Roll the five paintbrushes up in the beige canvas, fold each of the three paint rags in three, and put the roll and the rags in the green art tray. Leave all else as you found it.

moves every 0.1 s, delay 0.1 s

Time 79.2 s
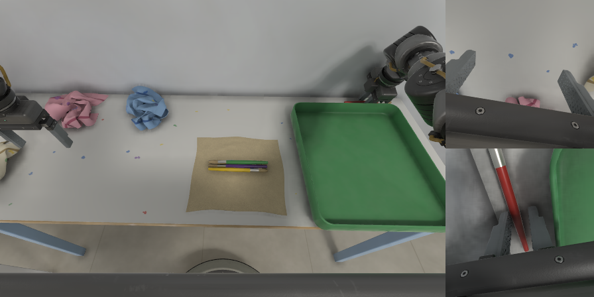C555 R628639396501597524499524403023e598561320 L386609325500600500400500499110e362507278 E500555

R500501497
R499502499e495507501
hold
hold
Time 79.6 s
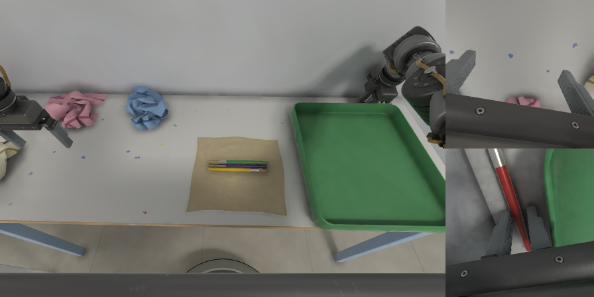C555 R628638395500598522498522402021e596563321 L386609325500600500400500499110e362507278 E500555

R500500500
hold
hold
hold
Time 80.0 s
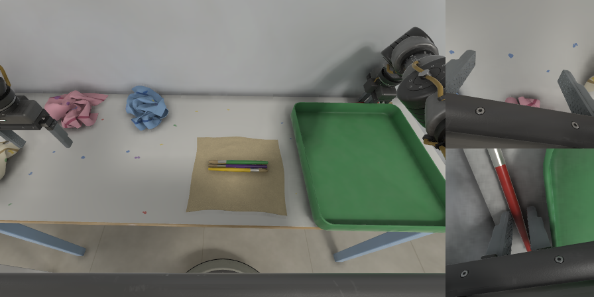C555 R628639395500598521498521402020e596563321 L386609325500600500400500499110e362507278 E500555

hold
R500501499499499500500
R499501498e504494500
R499501497e504493501
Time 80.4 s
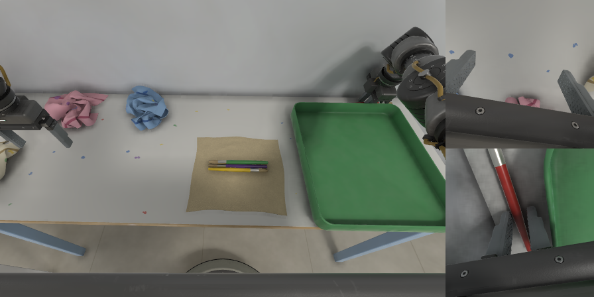C555 R628639395500598521498521402020e597562320 L386609325500600500400500499110e362507278 E500555

R499500497500500499497
R499501499
R499501500500499500497
hold
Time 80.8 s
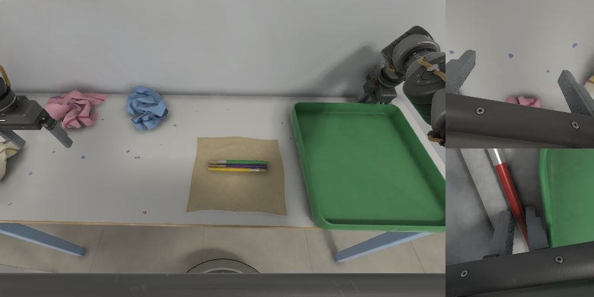C555 R628639394501598521499521402015e597561321 L386609325500600500400500499110e362507278 E500555

R500500501500500500497
hold
R500500500500500500497
hold
